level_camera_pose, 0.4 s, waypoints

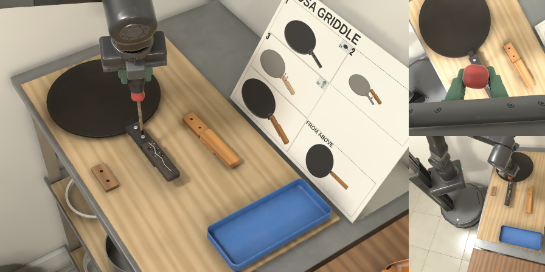R -128 772 873, -6 92 39, 99 0 16, 33. Camera 996, 0 73 68, 100 0 0
R468693468494592539599500516033

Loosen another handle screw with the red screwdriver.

R467692469505592539599500487023
